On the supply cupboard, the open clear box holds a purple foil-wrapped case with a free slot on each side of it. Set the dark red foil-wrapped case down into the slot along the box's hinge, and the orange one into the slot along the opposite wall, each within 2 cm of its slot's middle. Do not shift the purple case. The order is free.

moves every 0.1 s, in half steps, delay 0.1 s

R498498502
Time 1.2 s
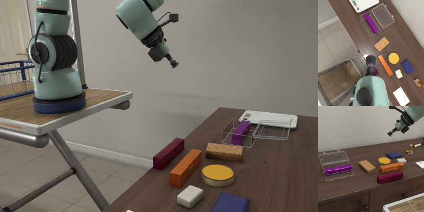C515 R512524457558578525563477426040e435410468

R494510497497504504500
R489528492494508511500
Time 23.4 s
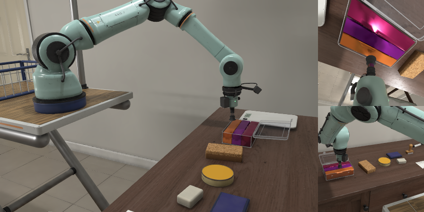C515 R565578489508600500524498403040e498474523

R472438498503500466500
R470444498503500464500
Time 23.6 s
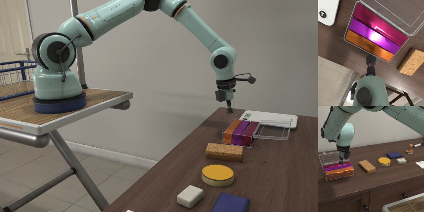C515 R563571489520598501524496403040e493464523

R464446497503500466500
R460448497502500468500
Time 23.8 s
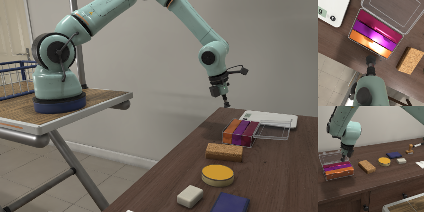C515 R559565489533594502524494403040e488454520

R460454495504500472500
R464462495503500480500
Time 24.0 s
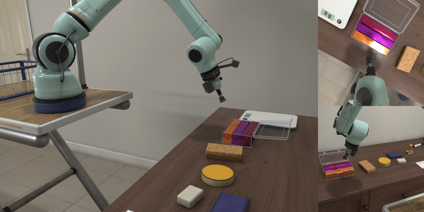C515 R555560488544590503523492403040e483444513

R480476499501500490500
R494490501501500496500
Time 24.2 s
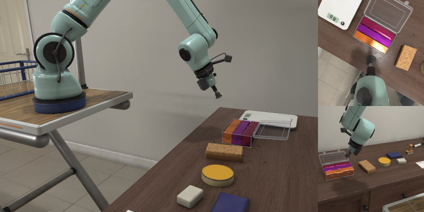C515 R552556488550587504522492403040e480437502

hold
R498498500
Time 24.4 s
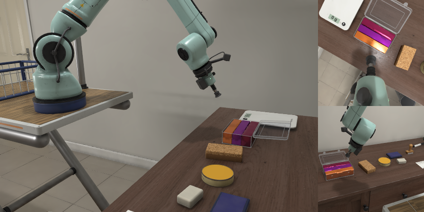C515 R552556488551586504522492403040e479435500

hold
hold
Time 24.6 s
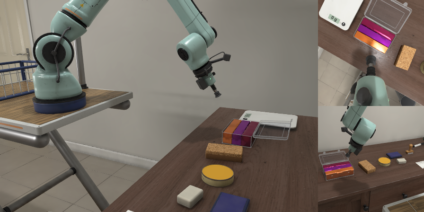C515 R552556488550586504522492403040e479435500

hold
hold
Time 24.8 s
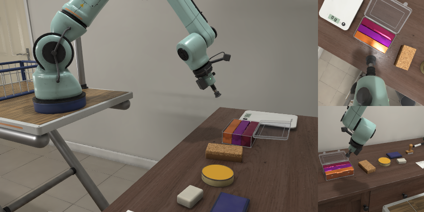C515 R552556488550586504522492403040e479435500

R498498500
hold
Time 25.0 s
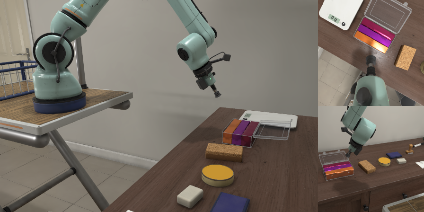C515 R552556488550586504522492403040e479435500

hold
hold
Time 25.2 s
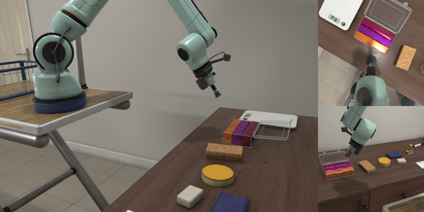C515 R552556488550586504522492403040e480435500

done
